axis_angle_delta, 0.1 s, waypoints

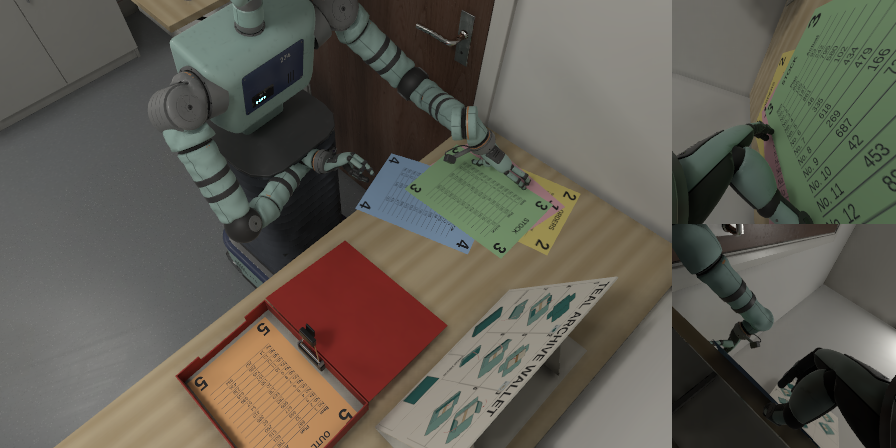R 353 72 4, 88 23 -41, 40 11 91, 14, tips 13 21 104, 13 58 105, 5 36 62. L 600 301 -2, -3 33 -94, -99 -12 -1, 81, tips 13 31 89, 18 -110 90, 3 -111 91. Base. Camera 953 -542 1048, -44 36 -83, 70 71 -7

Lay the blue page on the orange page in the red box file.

right position: 2.3 0.6 0.0; gripper: 0.9; thumb: 0.0 0.3 0.0; index: 0.0 -0.2 0.0; middle: 0.0 0.0 -0.1
left position: 0.0 0.0 -0.1; thumb: 0.2 0.0 0.1; index: 0.1 0.0 0.0; middle: 0.0 0.0 0.0
base: 0.0 0.0 0.0
